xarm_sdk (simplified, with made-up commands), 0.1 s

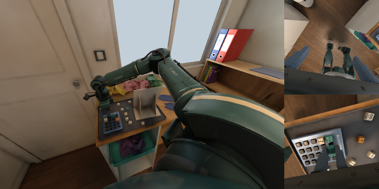R 509 -225 64, 0 -1 -100, 89 -46 0, 18. L 380 170 335, 0 0 -100, 0 -100 0, 110. Base. Head -48 36. Camera 88 -65 498, 54 -60 -59, -74 -67 0
right.set_servo_cartesian([509.3, -225.5, 64.0, 179.8, 0.5, 62.7])
right.set_gripper_position(138)
left.set_servo_cartesian([380.3, 170.2, 335.0, 180.0, 0.0, 0.0])
left.set_gripper_position(850)
base.move(0.0, 0.0, 0.0)
head.move(-48.0, 36.1)

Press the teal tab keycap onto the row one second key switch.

right.set_servo_cartesian([509.1, -225.5, 63.8, 180.0, 0.5, 62.7])
right.set_gripper_position(114)
left.set_servo_cartesian([380.2, 170.2, 335.0, 180.0, 0.0, 0.0])
